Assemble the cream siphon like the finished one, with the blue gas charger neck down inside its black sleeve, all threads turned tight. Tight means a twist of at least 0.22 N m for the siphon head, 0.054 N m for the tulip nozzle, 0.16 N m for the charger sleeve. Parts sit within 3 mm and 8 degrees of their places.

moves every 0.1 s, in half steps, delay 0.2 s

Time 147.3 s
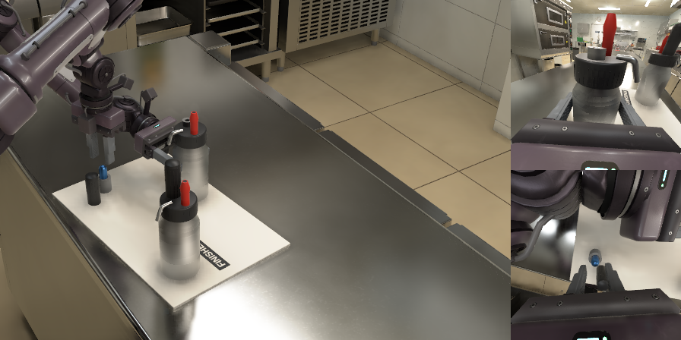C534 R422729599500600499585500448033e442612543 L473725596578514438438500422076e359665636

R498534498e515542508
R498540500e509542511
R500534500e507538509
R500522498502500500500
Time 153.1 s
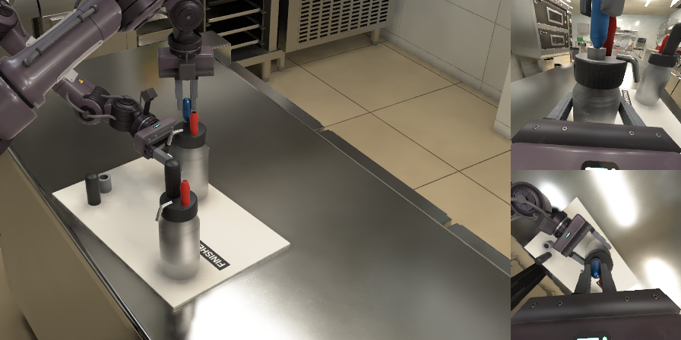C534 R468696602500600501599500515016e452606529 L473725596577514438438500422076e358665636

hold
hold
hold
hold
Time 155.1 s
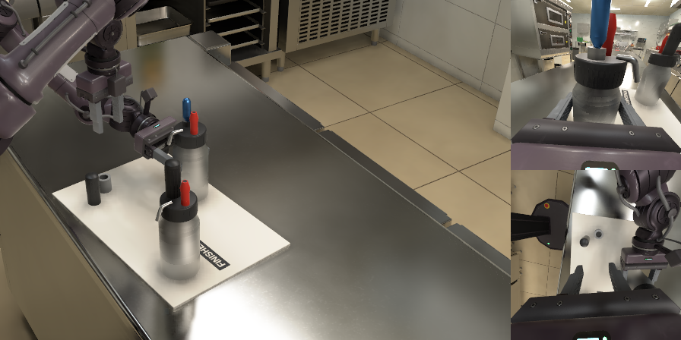C534 R425707589500600500551500586046e449600527 L473725596577514438438500422076e358665636

R474582489500462500500
R487560494500472500500
R494538497500482502500
R498516498
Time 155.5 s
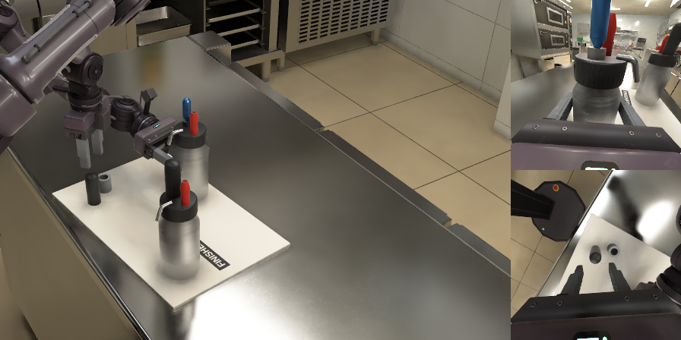C534 R418725587500600500522500598046e447607536 L473725596578514438438500422076e359665636

R499504496500498500500
hold
hold
R500508498
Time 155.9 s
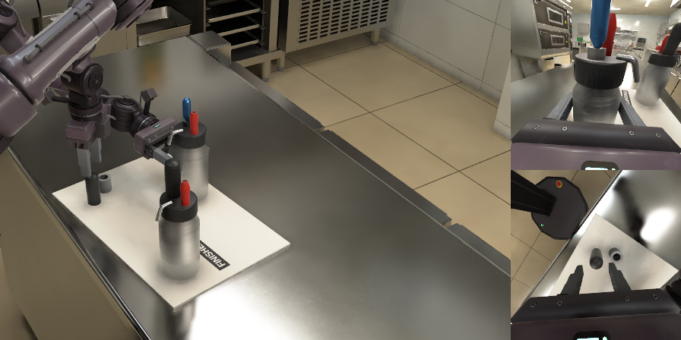C534 R418727587500600500519501598046e447608537 L473725596578514438438500422076e359665636

R498520498
R498532498
R498538498
R498532498
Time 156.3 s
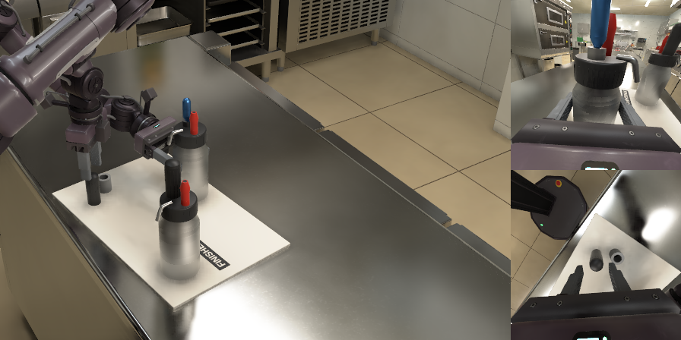C534 R418731587500600499519501598046e447611538 L473725596578514438438500422076e358665636

R498520498
R498510498
hold
hold
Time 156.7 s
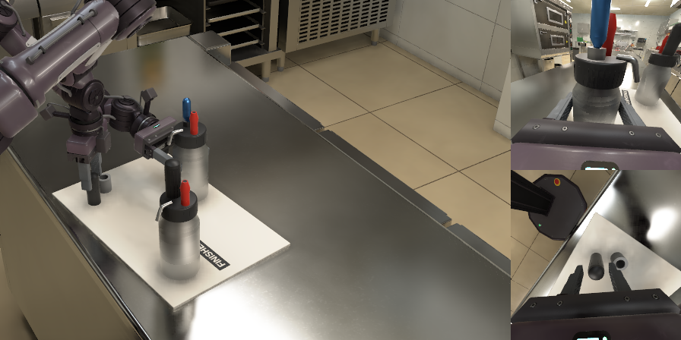C534 R418736587500600499519501598046e447615541 L473725596578514438438500422076e359665636

R500498498502500500460
R500498498502500500460
R500498498500500500460
hold
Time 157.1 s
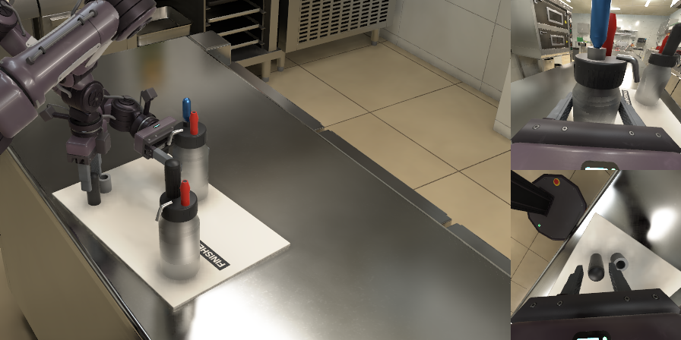C534 R418736587500600500519500598046e447615540 L473725596578514438438500422076e359665636

hold
R500498498500500500463
hold
hold
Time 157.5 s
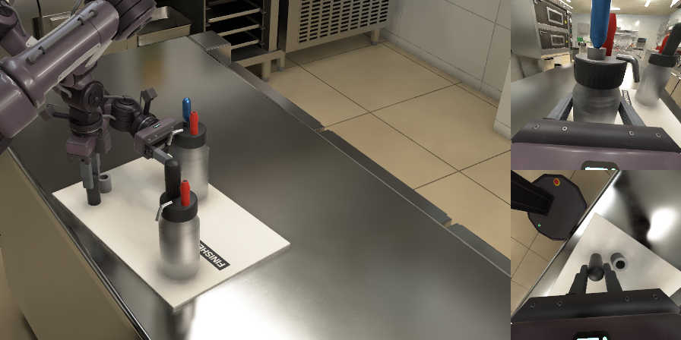C534 R418736587500600500519500598028e447615540 L473725596578514438438500422076e359665636

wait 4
R500478498
R504452499
R518426502500498500500
R535406508
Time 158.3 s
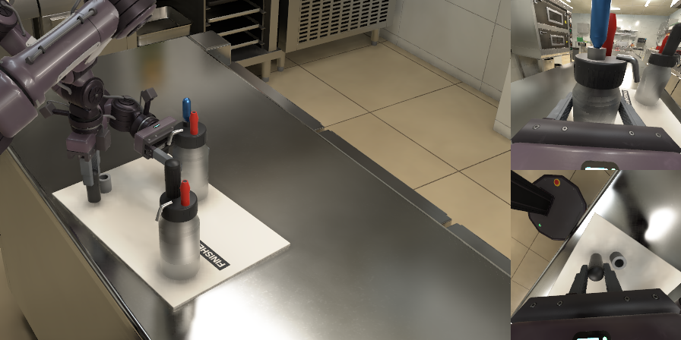C534 R418731588500600500519500598028e447612538 L473725596577514438438500422076e359665636

R550398512500496500500
R560398515
R567402518500496500500e487452463
R569404519
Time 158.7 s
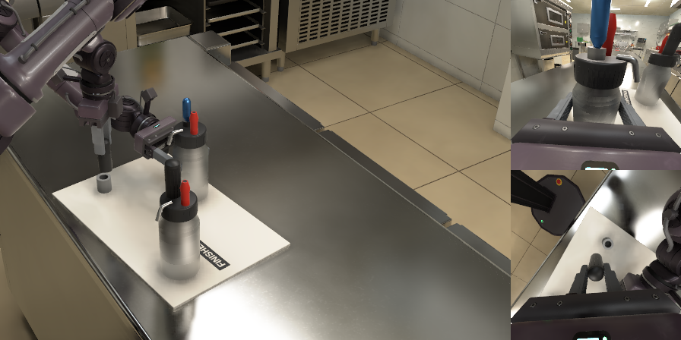C534 R429710590500600500517500599028e448599528 L473725596577514438438500422076e359665636

R571406519500496500500
R575408519
R579414520500498498500
R579418522500496498500
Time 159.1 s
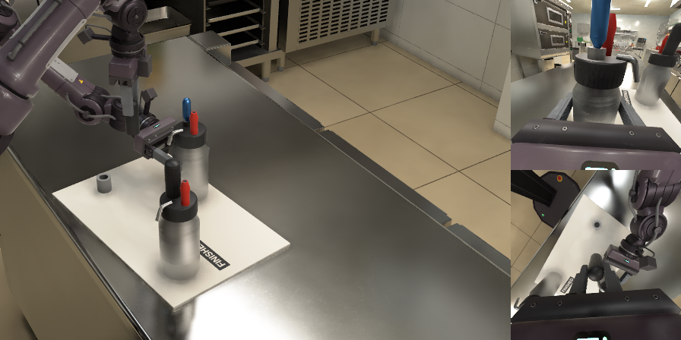C534 R445689595499600500514500599028e444591521 L473725596577514438438500422076e358665636

R579426522500496500500
R575438521500496500500
R560464515
R541490509
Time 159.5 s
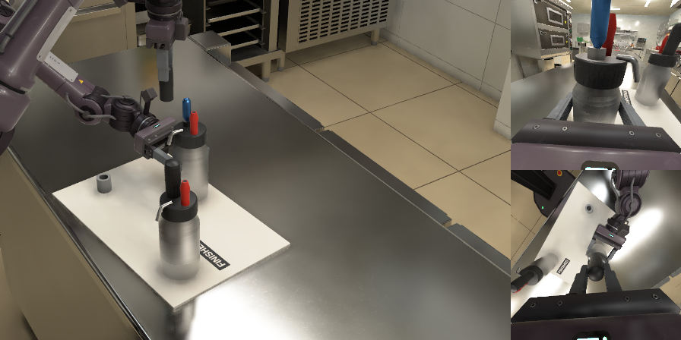C534 R462673600499600500512500599028e438588524 L473725596578514438438500422076e358665636

R523506503
R508510499
R500508498
hold
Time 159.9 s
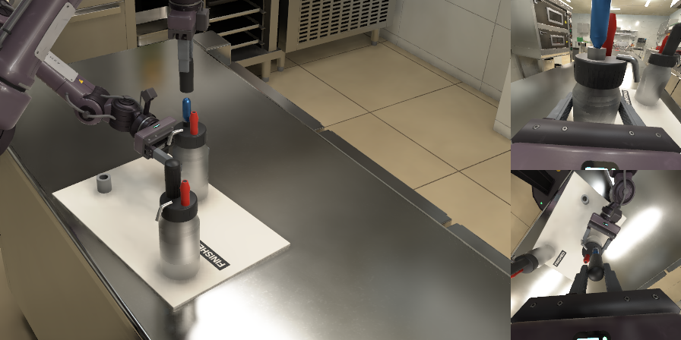C534 R468673602500600500511500599028e438590527 L473725596578514438438500422076e358665636

hold
hold
R498506496
R498512496
R498518496
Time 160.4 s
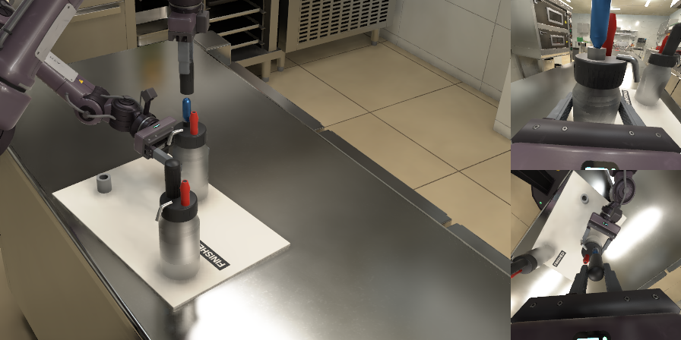C534 R468674602500600500511500599028e438590527 L473725596578514438438500422076e358665636

R498524496
R498526496
R498528498
R500534498
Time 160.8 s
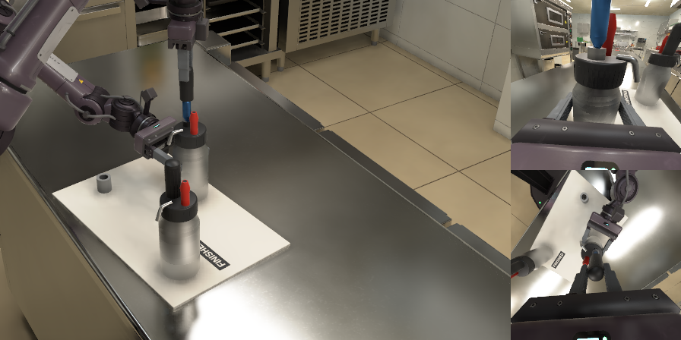C534 R468679602500600500511500599028e440592528 L473725596578514438438500422076e358665636

R500540498
R499540496
R498534496
R498524496
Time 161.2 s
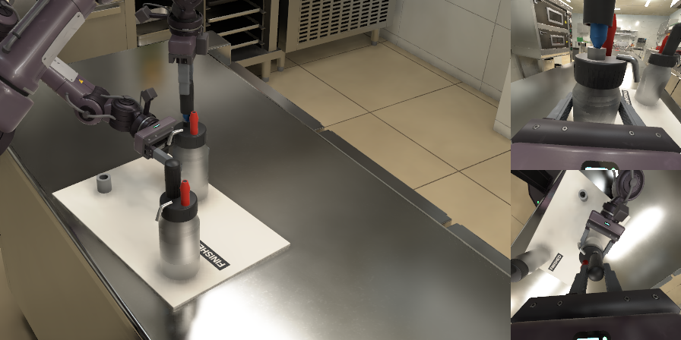C534 R468687602500600500511500599028e443595529 L473725596578514438438500422076e358665636

R498516498
R500512498
R500508498
R500506498
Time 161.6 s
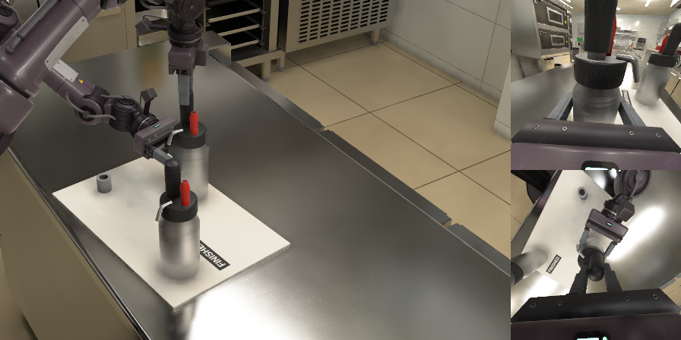C534 R468692602500600500511500599028e444597529 L473725596578514438438500422076e358665636

hold
hold
R498506500500542500500e519526506
R498506500500586500500e537546503
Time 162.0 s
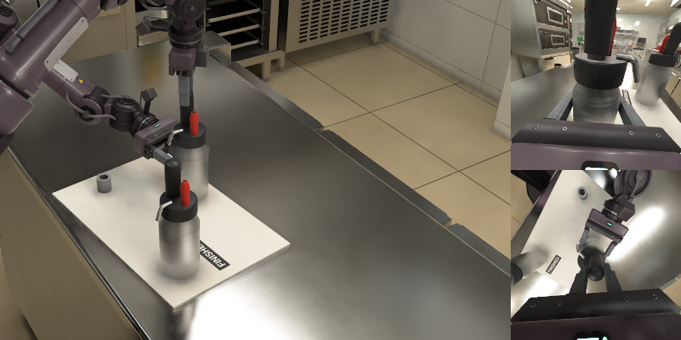C534 R468692602500600500511500599028e444597529 L473725596578514438438500422076e359665636

R500506498502602500500
R499504496502602500500
R499504496502602500500
R500504498500604500500
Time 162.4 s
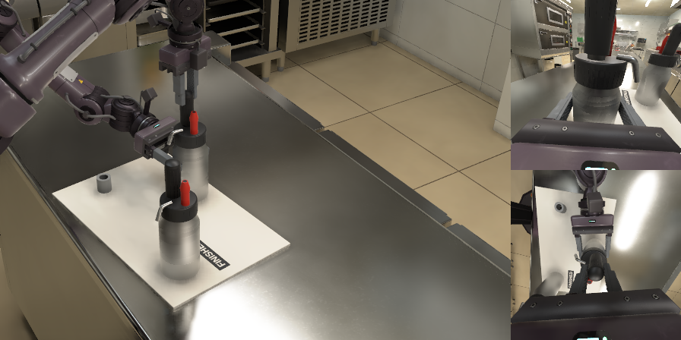C534 R468692602500600500572500569028e450604529 L473725596578514438438500422076e358665636

R500504498500604500500
R498504496500604500500e505514505
R499504496500604500500
R498504496500604500500e497506508
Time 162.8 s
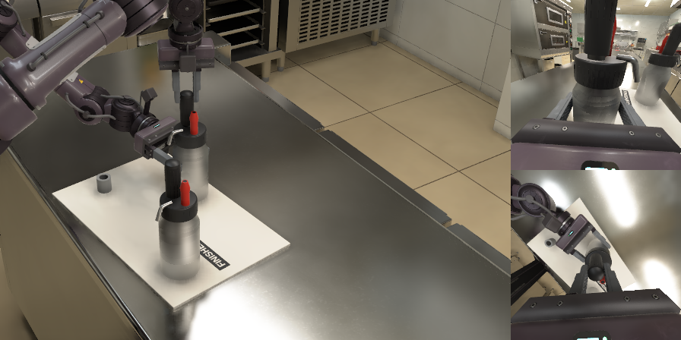C534 R468692602500600500600500499028e453608529 L473725596578514438438500422076e358665636

R498504496500604500500e497504506
R498502496500604500500e497504506
R498502496500604500500e497504508
R498502496500604500500e499506508
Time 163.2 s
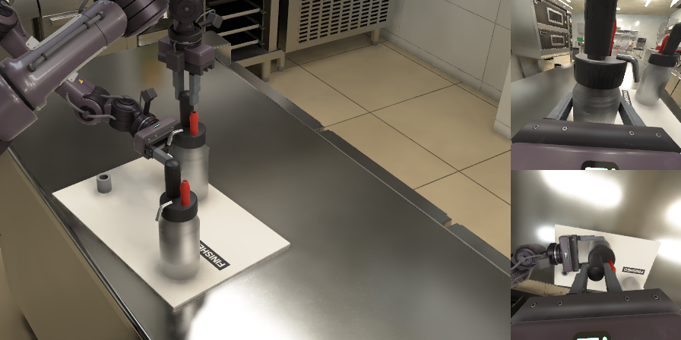C534 R468692602500600500570500429028e453608529 L473725596578514438438500422076e358665636

R498502496500604500500e497504508
R498502496500604500500e495502509
R496502499500604500500e497506508
R496502499500604500500e497506508
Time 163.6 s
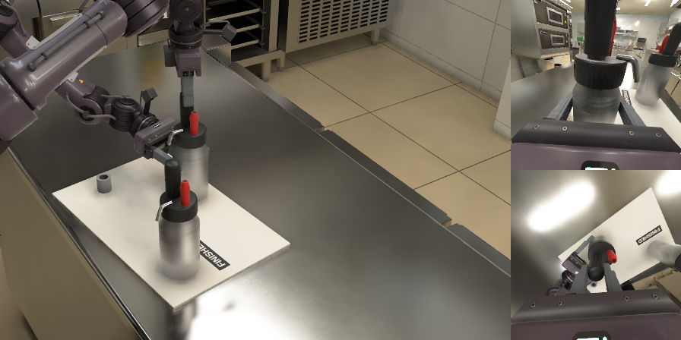C534 R469692602500600500500500400028e453608529 L473725596577514438438500422076e358665636

R498502498500602500500e495504507
R498502498500602500500e499508504
R496502499500604500500e499506506
R498500498500604500500e497502506
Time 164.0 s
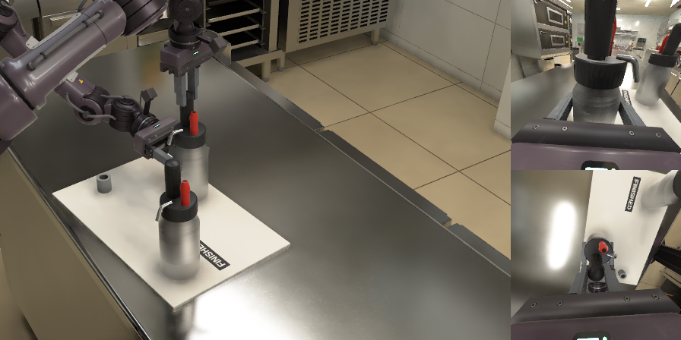C534 R468692602500600500430500429028e453608529 L473725596578514438438500422076e358665636

R498500498500602500500e499508506
R498500498502604500500e499506506
R498500498502604500500e495500507
R498500498500602500500e497504506
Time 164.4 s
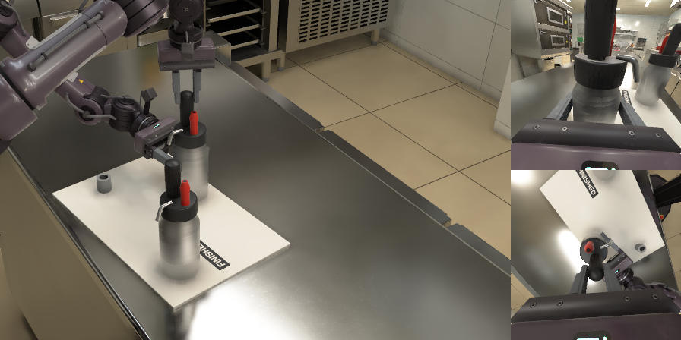C534 R468692602500600499400500499028e453608529 L473725596578514438438500422076e358665636

R498500498500602500500e499506508
R498500498500596500511
R498500498500560500500
hold
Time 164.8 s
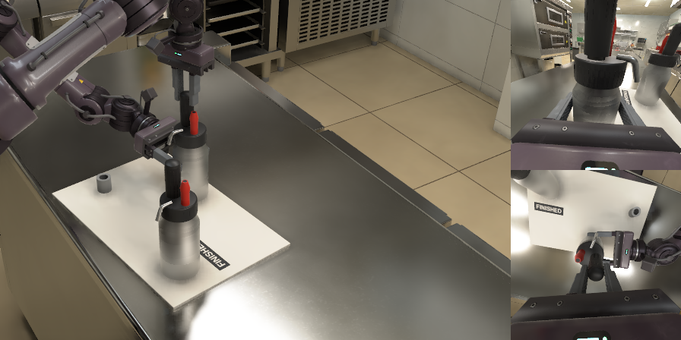C534 R468692602500600499431500572028e453608529 L473725596578514438438500422076e358665636

hold
R498498496500492500500
R498498496502458500500e491490505
R498498498502420500500
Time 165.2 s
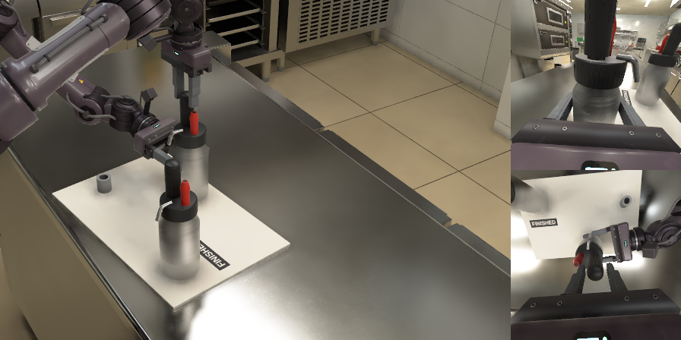C534 R468692602500600499432500573039e454609529 L473725596577514438438500422076e358665636

R499496496500402500500
R499498496500398500500e479480509
R498498498500398500500e485488508
R498496498500400500500
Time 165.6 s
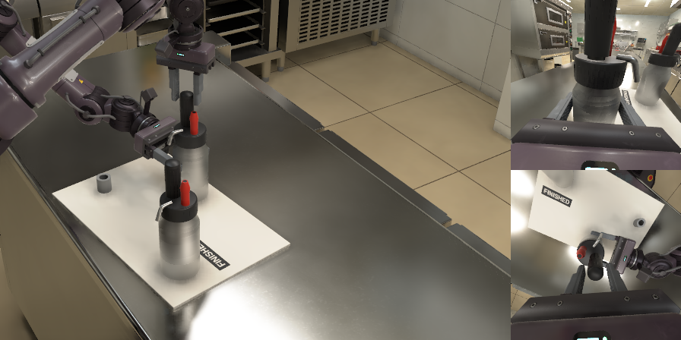C534 R468692602500600500401500514039e451604529 L473725596577514438438500422076e358665636

R500498498500400500500e495500507
R499498496502400500500e501506506
R499498496500400500500e501508506
R499498496500398500500e497506508
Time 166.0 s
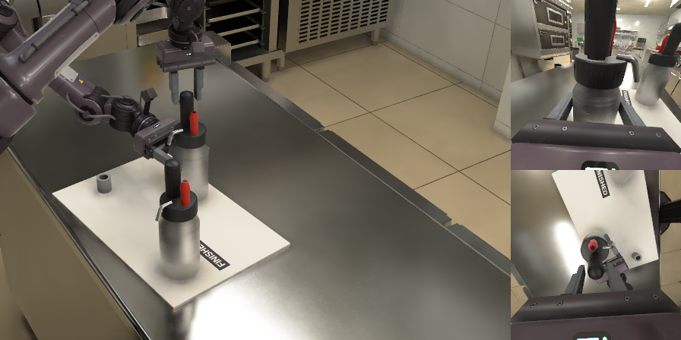C534 R468691602500600500419500441039e450603529 L473725596577514438438500422076e358665636

R498498498500398500500e497506508
R498500498500400500500e497506508
R498500498500400500500e499506506
R499500496500398500500e497504506
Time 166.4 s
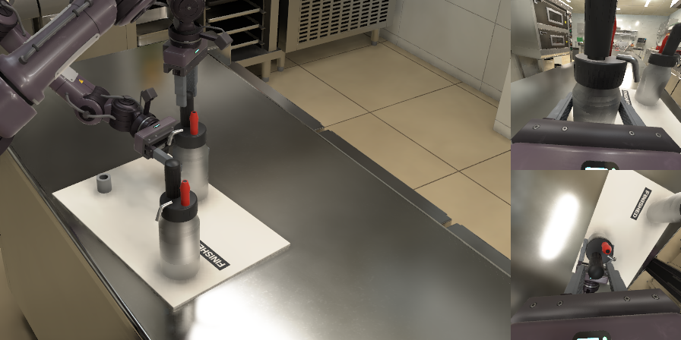C534 R468691602500600500483500402039e450603529 L473725596577514438438500422076e358665636

R499498496500398500500e497504506
R498498496502400500500e501506506
R498498498502400500500e501508506
R499500496500398500500e499506508
